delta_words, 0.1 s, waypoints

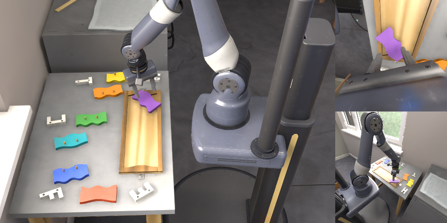R -86 1002 1123, 14 98 10, -91 17 -37, 55. Base. Camera 1921, 0 70 71, 100 0 0

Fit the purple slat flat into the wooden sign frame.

R right 8 near 8 tipnear 1 ccw 14 tipright 2 B500500500
